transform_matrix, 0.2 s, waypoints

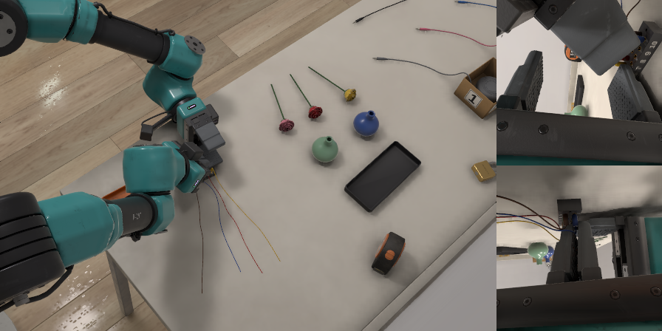R 772 2 820, 60 27 -75, -43 90 -1, 4. L 807 14 836, 18 -98 -6, 4 7 -100, 70. Camera 537 -540 1860, 27 42 -86, 92 -37 11
right matrix: -0.679 -0.426 0.597 0.772 -0.327 0.905 0.274 0.002 -0.657 -0.009 -0.754 0.820; gripper: 0.004
left matrix: -0.982 0.041 0.183 0.807 -0.180 0.068 -0.981 0.014 -0.053 -0.997 -0.059 0.836; gripper: 0.070

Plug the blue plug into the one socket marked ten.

right matrix: -0.684 -0.427 0.591 0.773 -0.325 0.904 0.277 0.002 -0.653 -0.003 -0.758 0.819; gripper: 0.000
left matrix: -0.983 0.041 0.180 0.805 -0.176 0.091 -0.980 0.013 -0.056 -0.995 -0.082 0.826; gripper: 0.073
